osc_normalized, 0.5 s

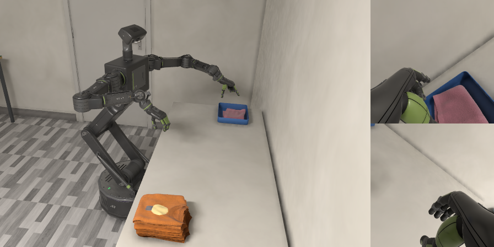R 418 -288 954, 10 2 -100, 98 19 10, 44, tips 15 17 124, 21 76 125, 4 77 125, -12 77 121, -28 79 109. L 631 364 955, 20 6 -98, -94 -28 -21, 72, tips 15 13 123, 15 -106 124, 7 -44 75, -10 -39 68, -21 -39 60. Base. Camera 1156 -1681 1827, -34 81 -47, 91 41 4

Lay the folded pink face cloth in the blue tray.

[0.000, 0.000, 0.000, 0.000, 0.000, 0.000, 0.08, 0.000, 0.000, 0.000, 0.000, 0.000, 0.000, 0.000, 0.000, 0.000, 0.000, 0.000, 0.000, 0.000, 0.000, 0.000, -0.058, 0.103, -0.068, 0.014, 0.048, 0.083, -0.28, 0.000, -0.046, 0.009, -0.003, 0.060, 0.011, 0.000, 0.000, -0.006, 0.000, -0.006, -0.015, -0.001, -0.001, -0.006, 0.000, 0.000, 0.000]
